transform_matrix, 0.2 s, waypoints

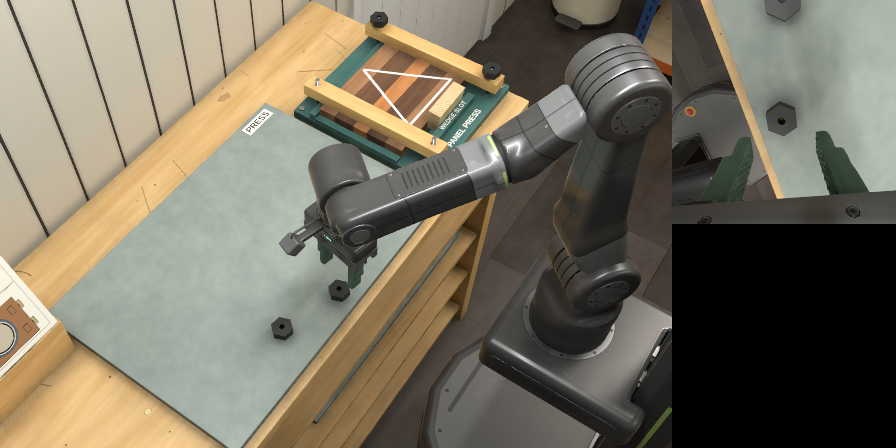R 377 274 90, 0 -1 -100, 98 -20 0, 52. Base. Camera -26 854 1175, 34 -48 -81, -82 -58 0
matrix: 0.197 0.980 0.001 0.377 0.980 -0.197 -0.009 0.274 -0.009 0.003 -1.000 0.090; gripper: 0.052
base: 0.000 0.000 0.000

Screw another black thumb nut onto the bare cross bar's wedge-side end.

matrix: 0.154 0.988 0.003 0.377 0.988 -0.154 0.002 0.281 0.002 0.003 -1.000 0.089
